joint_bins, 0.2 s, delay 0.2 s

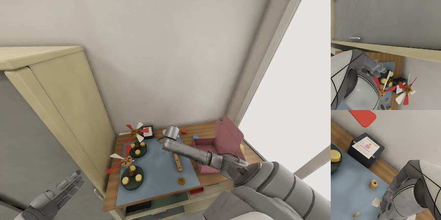R joints 13 40 -28 108 10 -77 58, 599 -357 952, -1 -1 -100, 94 -34 0, 0, tips 18 44 123, 19 59 124, 7 48 68, -11 46 60. L joints 4 30 0 144 -135 79 -37, 465 114 1212, 54 -84 -1, -45 -30 84, 104, tips 9 10 133, 25 -112 135, 6 -113 135, -11 -113 131. Torso joints 909. Base. Camera 128 -49 1626, 69 -45 -56, -55 -84 0

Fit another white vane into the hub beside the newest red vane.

134 120 120 143 125 111 128 0 127 128 128 128 128 128 128 128 128 128 128 128 128 128 128 128 128 128 128 255 128 128 128 128 128 128 128 128 128 128 128 128 128 128 128 128
